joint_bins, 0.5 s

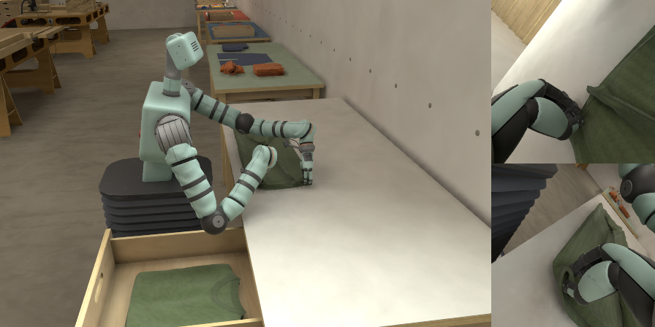R joints 27 26 -16 125 105 -118 3, 368 -94 815, 0 5 -100, -1 100 5, 2, tips 14 36 101, 18 50 104, 3 51 104. L joints 73 6 -34 53 91 -90 -21, 565 -92 814, 0 4 -100, -1 100 4, 0, tips 14 -37 101, 17 -48 104, 3 -48 103. Torso joints 187. Base. Camera 177 -1463 1594, 10 89 -44, 99 -12 -2

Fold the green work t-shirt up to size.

130 128 125 129 124 128 132 0 129 134 124 127 123 125 128 125 127 125 131 129 133 128 128 127 0 131 112 118 127 141 122 128 135 125 128 128 128 128
